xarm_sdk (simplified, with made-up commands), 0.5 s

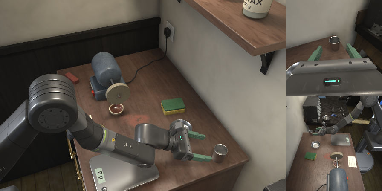R 5 -782 935, -28 -88 -37, -95 31 0, 82. Camera -421 -386 1698, 68 -26 -68, -37 -93 0
arm.set_servo_cartesian([5.5, -782.2, 935.3, -179.3, -68.1, -108.5])
arm.set_gripper_position(634)

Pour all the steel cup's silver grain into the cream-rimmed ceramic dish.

arm.set_servo_cartesian([1.0, -794.0, 922.1, -180.0, -68.1, -107.9])
